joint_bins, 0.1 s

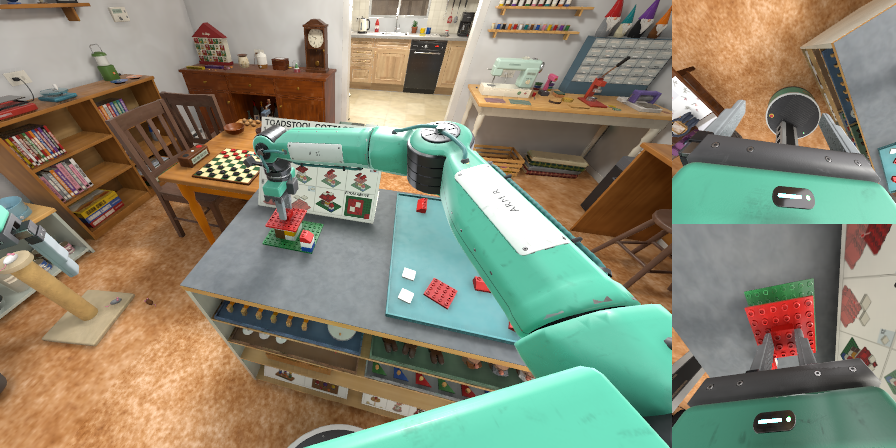R joints 95 6 -104 61 -78 81 -11, 708 8 94, -1 0 -100, 90 -44 0, 31. L joints 113 77 -89 124 108 -106 73, 416 380 264, -1 0 -100, 39 -92 0, 110. Torso joints 625. Base. Camera 136 -16 561, 71 -16 -68, -22 -98 0

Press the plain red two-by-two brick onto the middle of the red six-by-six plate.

128 129 128 129 128 128 128 49 128 128 128 128 128 128 128 255 128 128 128 128
